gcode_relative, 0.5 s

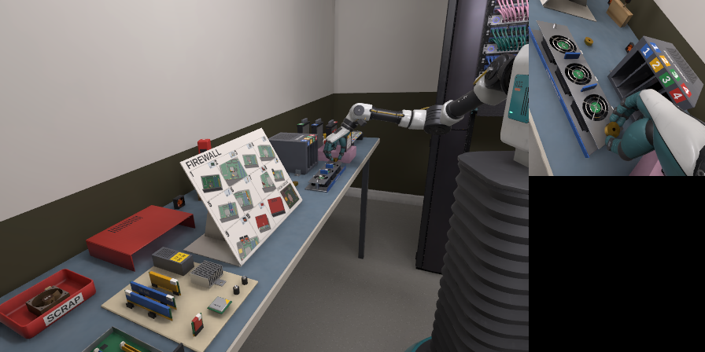R 483 -539 56, 0 0 -100, 97 25 0, 23, tips 15 28 124, 23 66 125, 7 66 125, -10 40 66, -22 39 59. Base. Camera 563 854 479, 17 -92 -34, -99 -16 -6

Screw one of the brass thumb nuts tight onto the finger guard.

G91 G1 X0.4 Y0.4 Z0.2 A0.1 B0.1 C-27.2 S4.1
M100 (thumb) 0.6 11.5 -3.5
M100 (index) -0.6 -7.3 -2.2
M100 (middle) -1.0 -5.5 -2.5
M100 (ring) 0.1 0.0 -4.1
M100 (little) 1.1 0.2 -4.6
